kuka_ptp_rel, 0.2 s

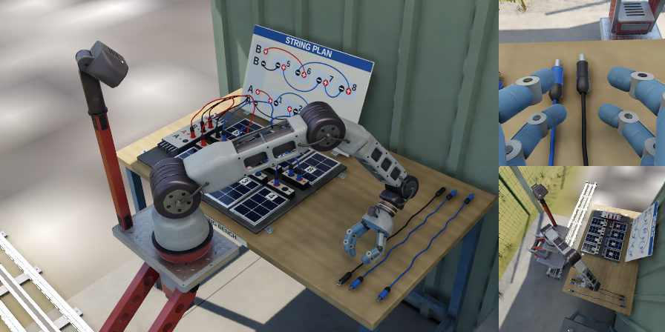R joints 30 70 71 -24 90 -108, 610 -336 65, -82 0 -58, 0 100 0, 43, tips 18 -29 147, 18 30 147, -18 23 146, -18 -23 147. Torso joints 513. Camera -415 -1007 1267, 55 60 -58, 71 -70 -6

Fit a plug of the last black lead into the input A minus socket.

PTP_REL {A1 -0.12, A2 0.21, A3 -0.01, A4 -0.46, A5 -0.11, A6 -0.03}
GRIP(43.1)
